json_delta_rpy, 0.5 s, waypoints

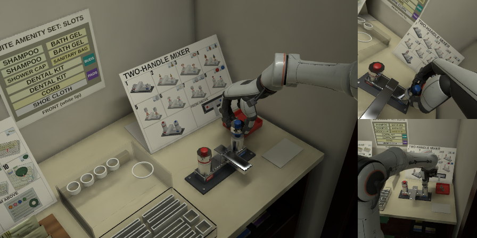R 619 -127 141, 0 0 -100, 100 1 0, 37, tips 22 35 177, 34 94 178, 9 92 177, -15 61 79, -31 59 72. Base. Camera -11 595 964, 61 -47 -64, -64 -76 -6

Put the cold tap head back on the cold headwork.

{"arm": {"position": {"x": -1.0, "y": -0.5, "z": -6.3}, "rotation": {"roll": -0.1, "pitch": 0.4, "yaw": 0.0}, "grip": 0.16, "thumb": {"thumb_x": 1.8, "thumb_y": 18.2, "thumb_z": -4.0}, "index": {"index_x": -1.4, "index_y": -9.9, "index_z": -2.3}, "middle": {"middle_x": -0.6, "middle_y": -6.6, "middle_z": -1.8}, "ring": {"ring_x": -0.2, "ring_y": -0.3, "ring_z": 0.0}, "little": {"little_x": 0.8, "little_y": -0.3, "little_z": 0.6}}}
